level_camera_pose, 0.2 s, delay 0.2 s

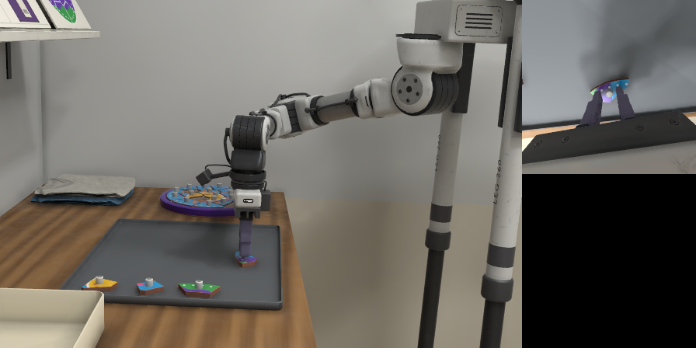R -15 410 1284, 0 100 0, -6 0 100, 26. Base. Camera 1184, 1 20 98, 100 -4 0
R496602571500600500494500600026 B500500500

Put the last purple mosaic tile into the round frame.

R496604571499600500494500600026
